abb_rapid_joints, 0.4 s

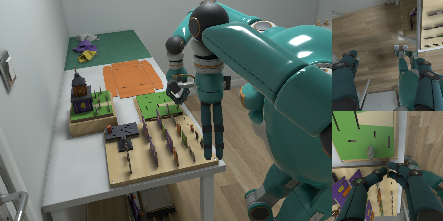R joints 104 88 -88 129 -85 74 48, 393 -262 68, 0 1 -100, -97 -25 0, 0, tips 0 -9 145, 12 8 146, -12 7 147. L joints 92 101 -34 127 -57 107 -32, 329 308 272, 0 0 -100, 0 -100 0, 126, tips 0 75 145, 12 -74 147, -12 -74 147. Torso joints 425. Base. Camera 392 857 631, 4 -88 -48, -100 -1 -7
T_ROB_R: MoveAbsJ [104.4,88.0,-87.6,128.5,-85.5,73.9,48.4], vmax, fine, tool0;
T_ROB_R: g_MoveTo 0.0;
T_ROB_R: Set_thumb [0.0,-8.7,145.3];
T_ROB_R: Set_index [11.5,8.3,146.3];
T_ROB_R: Set_middle [-11.5,7.4,147.2];
T_ROB_L: MoveAbsJ [91.7,100.7,-34.2,126.5,-57.3,107.1,-31.6], vmax, fine, tool0;
T_ROB_L: g_MoveTo 126.1;
T_ROB_L: Set_thumb [0.0,75.1,145.4];
T_ROB_L: Set_index [11.5,-74.0,146.6];
T_ROB_L: Set_middle [-11.5,-74.0,146.5];
Set_torso [425.5];
Set_base [0.0,0.0,0.0];

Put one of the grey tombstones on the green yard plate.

T_ROB_R: MoveAbsJ [101.4,93.1,-86.5,114.4,-81.2,76.1,28.3], vmax, fine, tool0;
T_ROB_R: g_MoveTo 0.1;
T_ROB_R: Set_thumb [0.0,0.5,141.1];
T_ROB_R: Set_index [11.5,2.4,143.9];
T_ROB_R: Set_middle [-11.5,0.2,144.2];
Set_base [-0.1,-0.2,0.0];
